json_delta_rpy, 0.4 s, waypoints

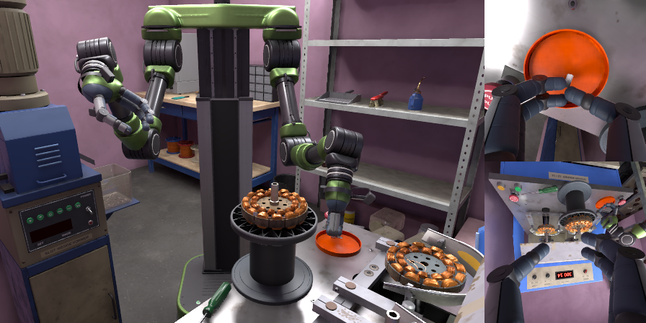R 697 -172 318, 39 68 -62, -87 50 1, 43, tips 0 -31 145, 12 29 146, -12 29 146. L 677 286 21, 0 0 -100, 94 -34 0, 0, tips 0 8 128, 12 -7 131, -12 -4 129. Camera 1413 36 480, -94 3 -33, 3 100 0

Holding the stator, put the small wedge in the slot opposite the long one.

{"right": {"position": {"x": 7.5, "y": 27.2, "z": -7.5}, "rotation": {"roll": 0.7, "pitch": 0.8, "yaw": -1.5}, "grip": 0.29, "thumb": {"thumb_x": 0.0, "thumb_y": 3.5, "thumb_z": 0.0}, "index": {"index_x": 0.0, "index_y": -4.5, "index_z": 0.0}, "middle": {"middle_x": 0.0, "middle_y": -4.5, "middle_z": 0.0}}, "left": {"position": {"x": 0.2, "y": -0.2, "z": 22.3}, "rotation": {"roll": 0.1, "pitch": -0.2, "yaw": -0.3}, "thumb": {"thumb_x": 0.0, "thumb_y": -1.9, "thumb_z": -0.5}, "index": {"index_x": 0.0, "index_y": 3.2, "index_z": -1.8}, "middle": {"middle_x": 0.0, "middle_y": 0.4, "middle_z": -0.2}}}
